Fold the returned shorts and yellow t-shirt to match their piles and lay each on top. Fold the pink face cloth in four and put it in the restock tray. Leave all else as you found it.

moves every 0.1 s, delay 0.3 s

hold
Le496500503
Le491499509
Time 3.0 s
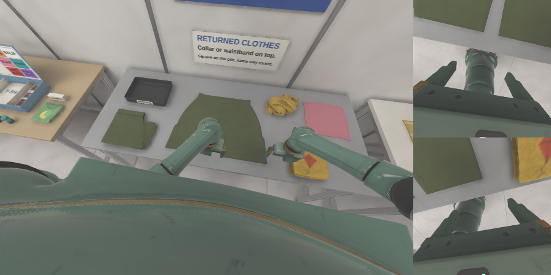C563 R590677310500600500598500479110e614583254 L507672317500600500598500479110e458609263 E512562

Le488499512
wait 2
R500499499 L500499499
hold
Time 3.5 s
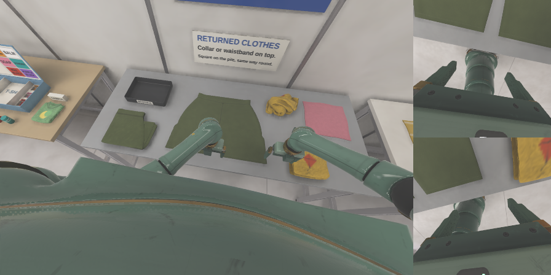C563 R590677310500600500598500479110e614583254 L507672317500600500598500479110e455609266 E512562

hold
hold
B501500502
B504501506
B507501513
B511501520
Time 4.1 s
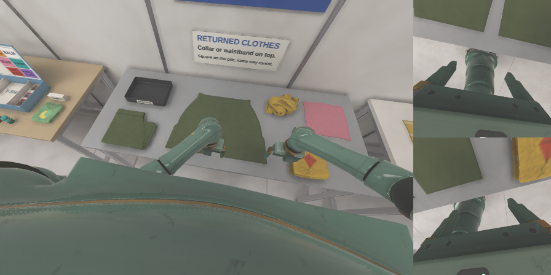C563 R590677310500600500598500479110e614583254 L507672317500600500598500479110e455609266 E512562

B515502527
B518503533
B521504538
B524504543
B526504547
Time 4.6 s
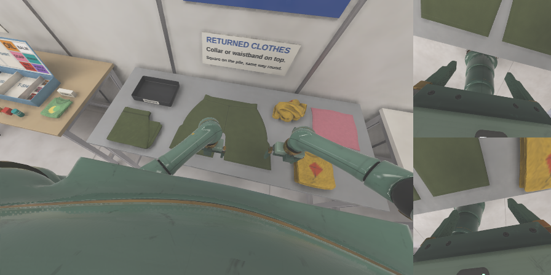C563 R590677310500600500598500479110e614583252 L507672317500600500598500479110e455609266 E512562

B528505551
B530506554
B531506556
B532506557
B532506558
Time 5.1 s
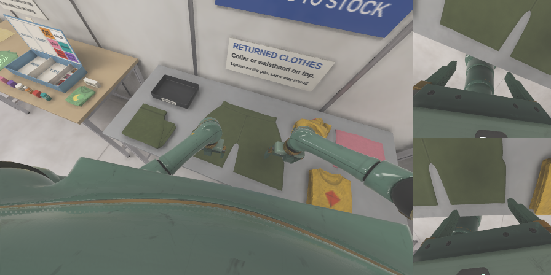C563 R590677310500600500598500479110e613583254 L507672317500600500598500479110e454609267 E512562

B532506558
B531505556
B530505553
B528505550
B526505547
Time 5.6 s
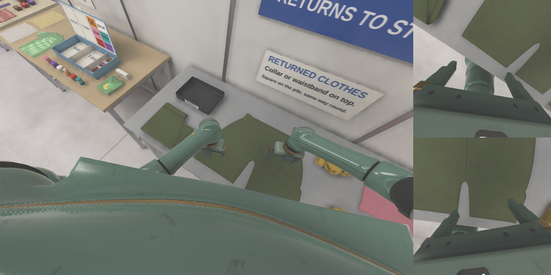C563 R590677310500600500598500479110e614583254 L507672317500600500598500479110e454609266 E512562

B523504543
B521503538
B518503532
B514502525
B510502519
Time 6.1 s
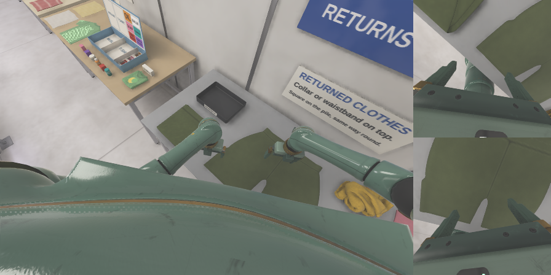C563 R590677310500600500598500479110e614583251 L507672317500600500598500479110e455609266 E512562

B507501513
hold
hold
hold
hold
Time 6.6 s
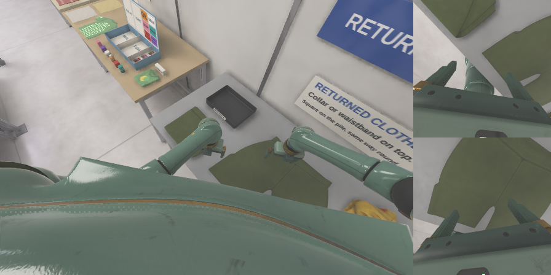C563 R590677310500600500598500479110e614583254 L507672317500600500598500479110e455609266 E512562

hold
hold
R500501500 L500501500
R500507499e498511496 L500507499e500507500
R499515499e497523494 L500515499e500516500
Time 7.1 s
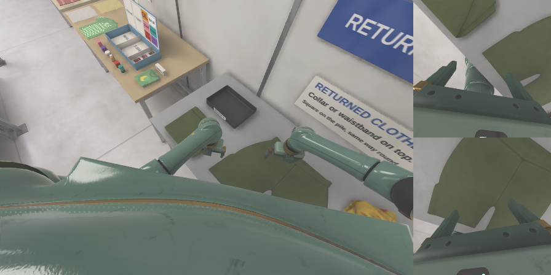C563 R590677310500600500598500479110e614583254 L507672317500600500598500479110e455609266 E512562

R499522500e496530494 L499522500e500522500
R499527501e494531495 L500527500e500522501
R500526500e495529496 L500526500e500521501
R500522499e498526496 L500521500e500521500
R500520500e498525496 L500520500e500521500
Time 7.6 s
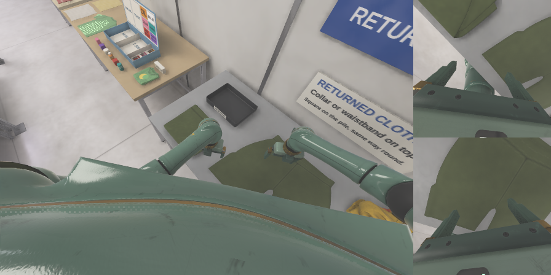C563 R590679310500600500598500479110e612587252 L507673317500600500598500479110e455609267 E512562

R500520500e497526496 L500521499e500521500
R500520500e498526496 L500520500e499521500
R499516500e500524495 L500515500e500522499
R500508500e501518495 L500508500e500516499
hold
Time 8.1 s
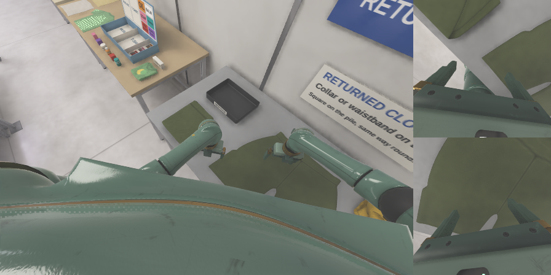C563 R590679310500600500598500479110e610589250 L507674316500600500598500479110e454609266 E512562

hold
R499500500
hold
hold
L500499500
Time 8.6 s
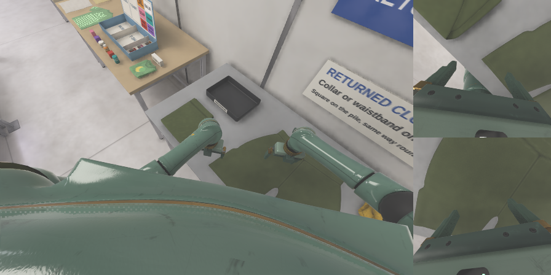C563 R590677310500600500598500479110e610590248 L507672316500600500598500479110e454609266 E512562

R500499499e504504499 Le501507498
Re507508498 Le501513497
Re508511498 Le502517496
Re509511498 L500499500e503518496
Re509512499 Le504519496
R500500500e508511499 Le505518496
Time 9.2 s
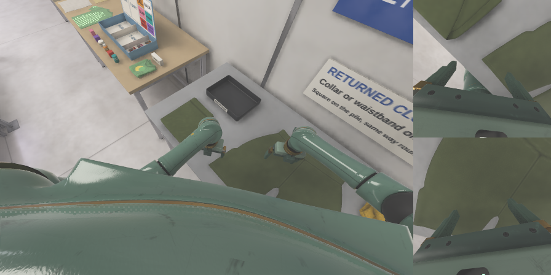C563 R590674309500600500598500479110e612589247 L507668316500600500598500479110e455610265 E512562

Re506510500 Le505515497
R500500500e505508500 L499501500e504512498
Re503505500 Le503507499
L500500499
hold
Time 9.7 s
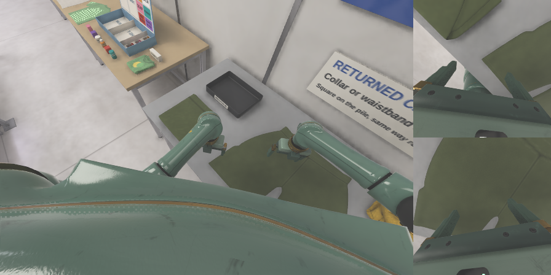C563 R589666309500600500598500479110e616586246 L507660315500600500598500479110e456609262 E512562

hold
hold
hold
E493497
E471488
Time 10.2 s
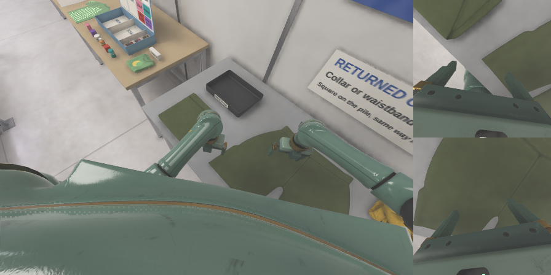C563 R589664309500600500598500479110e616585246 L506659315500600500598500479110e457609261 E512562

E438474
E405460
E383451
E378449
E393455
E424468
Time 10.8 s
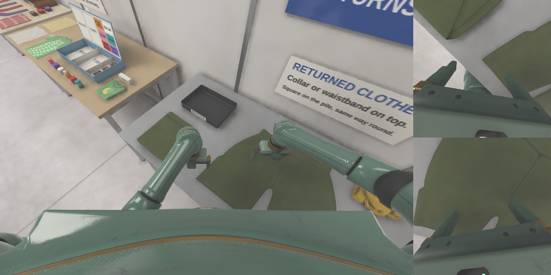C557 R567666326500600500600500505110e609587273 L485661311500600500600500505110e451612247 E497556

hold
hold
hold
hold
hold
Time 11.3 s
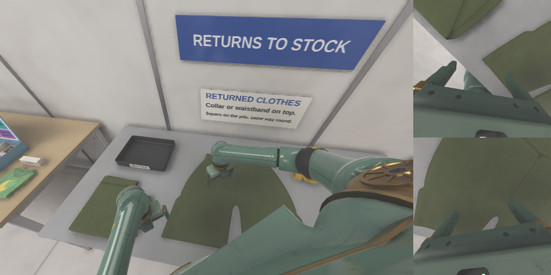C546 R518670342500600500588500548110e579591312 L451665292500600500587500548110e449616219 E471545

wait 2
Le488499501
Le470497503
L500500500e458494505
L500500500e454491508
L500500500500500499500e455487511
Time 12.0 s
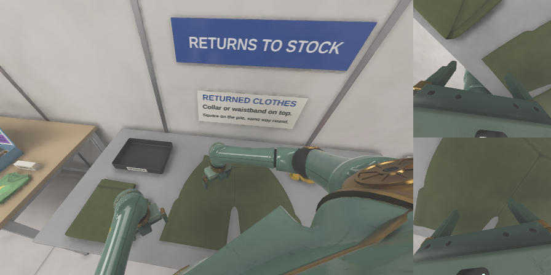C545 R516670342500600500587500549110e578592313 L450665291500600500587500549110e447616219 E470545

Le456483513
L501500499e459479516
Le462476518
Le465473520
L500499499e469471522
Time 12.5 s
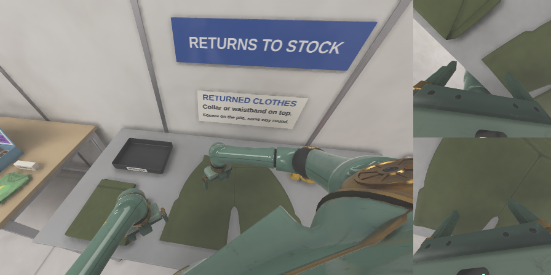C545 R516670342500600500587500549110e578591313 L450665292499600500587501550110e421608225 E470545

Le474469523
L501499499499501499500e478468524
L500500499e482467525
Le486470523
hold
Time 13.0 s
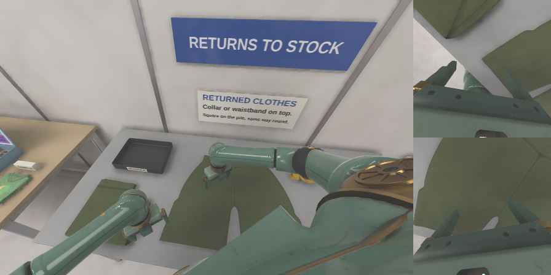C545 R516670342500600500587500549110e578592313 L450665292499600500587501550110e409597234 E470545

L500499500
hold
hold
hold
hold
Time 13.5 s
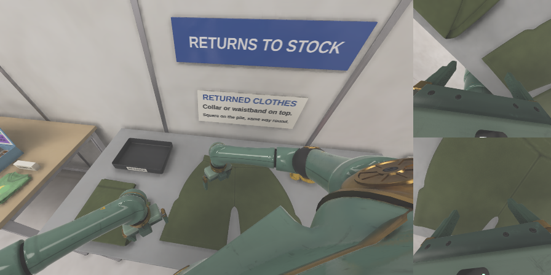C545 R516670342500600500587500549110e578591313 L450665291500600500587501549110e403586242 E470545

Re501502501 L500499500e497499502
Re503504502 Le496501503
Re503505503 Le495503502
Re504506503 Le495505501
R500499500e504507503 Le495506502
Re504509504 Le494507502
Re505509505 Le493508503
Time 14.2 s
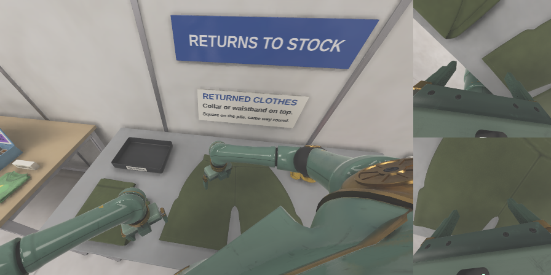C545 R516668342500600500587500549110e579590313 L450662291500600500587500549110e402584243 E470545

Re505511505 L500499500e493509503
Re505511506 Le492509504
Re505512506 Le492510504
Re505512506 Le492510505
R500499500e505512506 Le492509505
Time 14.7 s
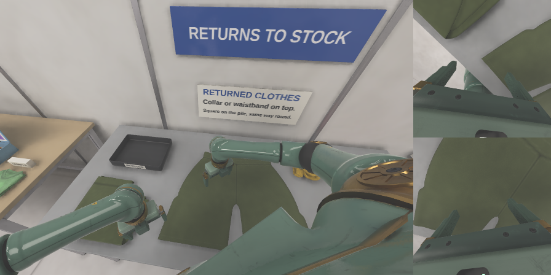C545 R517660341500600500587500549110e582587315 L451655291500600500587500549110e400580243 E470545

Re504512507 Le493509505
Re504512507 Le493509505
Re504512507 Le493509505
Re503512507 Le493509506
Re503512507 Le493508506
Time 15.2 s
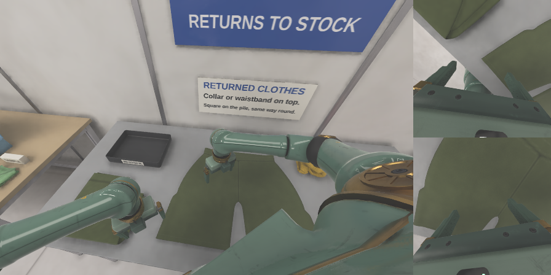C545 R518649339500600501587500549110e586583316 L452643289500600500587500549110e397574244 E470545

Re503511507 L499500500e494508506
Re502511507 Le494508506
Re502511507 Le494507507
Re502511507 Le494507507
Re502511508 Le495507507
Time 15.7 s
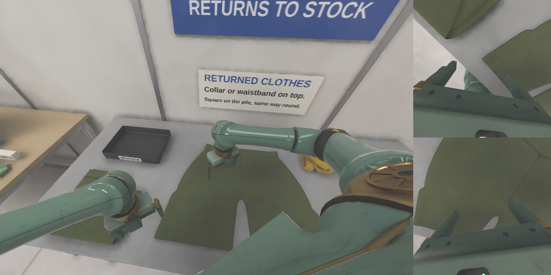C545 R519638337499600501587500549110e589578318 L453633287500600500587500549110e394568245 E470545

R501500500e502511508 Le495507507
Re501511508 L500500500e495507508
R500500500e501510508 Le495507507
Re500509507 L500500500e496506506
Re500507505 Le497504505
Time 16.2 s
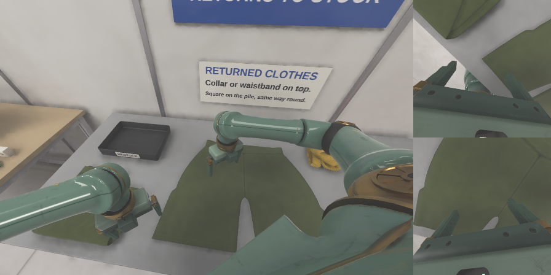C545 R521626334500600501587500549110e592573319 L455621284500600500587500549110e393561246 E470545

Re500505504 Le498503504
R501501499 L500501499
Re500503502 Le499502502
R500501500 L500501500
hold
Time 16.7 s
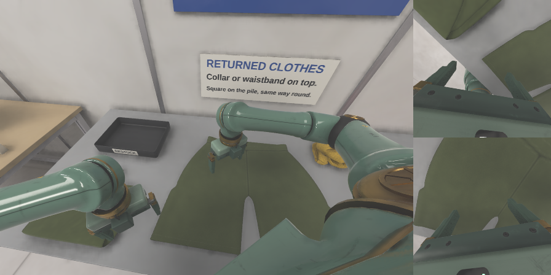C545 R522618332500600501587500549110e593568319 L456613281500600500587500549110e393555247 E470545

hold
hold
R500500499
B494499496
B481498488
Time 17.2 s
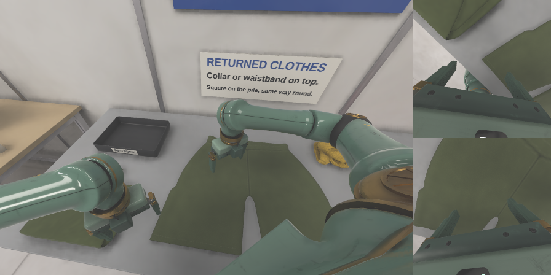C545 R522617331500600500587500549110e594568319 L456612281500600500587500549110e393554247 E470545

B468497481
B463497479
B471498483
hold
hold
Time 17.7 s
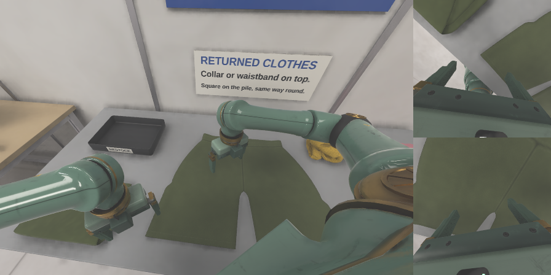C545 R522618331500600500587500549110e594568319 L456612281500600500587500549110e393554246 E470545

hold
L501499499
hold
hold
hold
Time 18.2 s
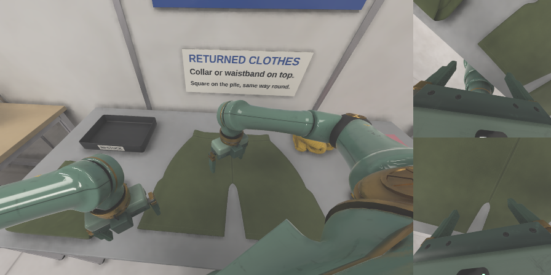C546 R523618331500600500587500549110e594568319 L456612281500600500587500549110e393554246 E470545

hold
hold
R494499511501502500460 L501499502500502500460
R486500525503504501460 L500500506499505500460
R479500539504507501460 L500501510498507499460
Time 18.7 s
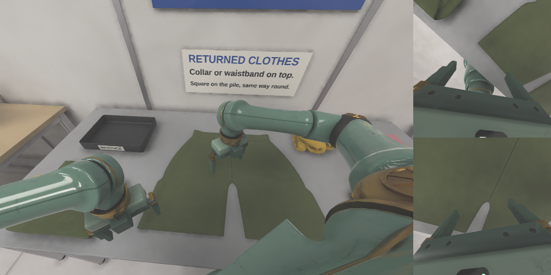C545 R522618331500600500587500549110e594568319 L456612281500600500587500549110e393554247 E470545

R476500546505509501480 L500501512497509499480
R474500549506510501500 L501501512497510499500
R474500549507510502500 L501502511498510500500
R475500546507510502500 L501503511498510500500
R477500544508510502500e467506505 L500504510497510499500
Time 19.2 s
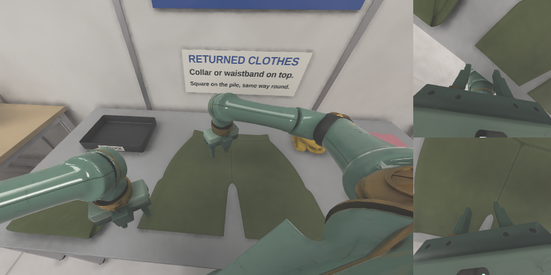C545 R515618346499600505591499541050e584570323 L456612285500600497591501541049e394555248 E470545

R480500541508510501500e468505504 L500504509497510499500
R482501538507511501500 L501505508498510499500
R483501535507511502500 L501505507498510499500
R485502532508510502500 L500506506497510500500
R488502528508510502500 L500507505497510500500
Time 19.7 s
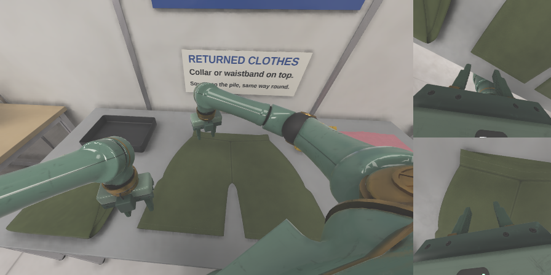C545 R503618369499599516597497524050e567572327 L456614290501600491597501523049e398557252 E470545

R491502525507510502500 L500507504498510499500
R493503522507510502500 L500508503498510499500
R495503519507510501500 L500509502497510499500
R498505516506509501500 L500512500498509500500e506512501
R500510513505506501500 L500515499499507500500e505515498
